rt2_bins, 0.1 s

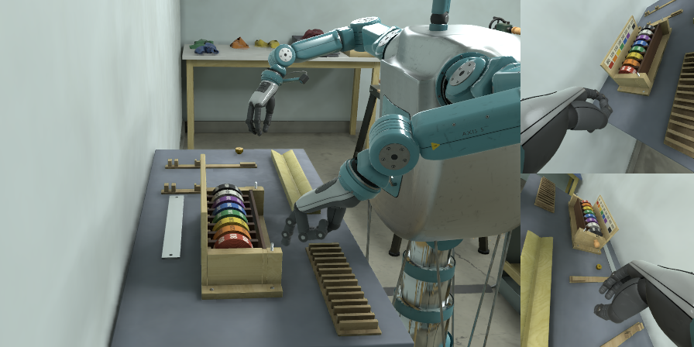R 386 -397 153, 0 0 -100, 69 72 0, 20, tips 15 29 125, 24 65 126, 6 64 126. L 360 420 177, -2 0 -100, -87 49 2, 0, tips 32 -78 94, 29 -110 121, 5 -40 64. Base. Camera 530 1236 601, -8 -94 -34, -100 8 3

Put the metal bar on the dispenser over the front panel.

0 128 128 128 128 128 128 201 128 128 128 128 128 128 128 128 128 143 124 121 130 135 122 255 128 128 128 128 128 128 128 128 128 128 128 128
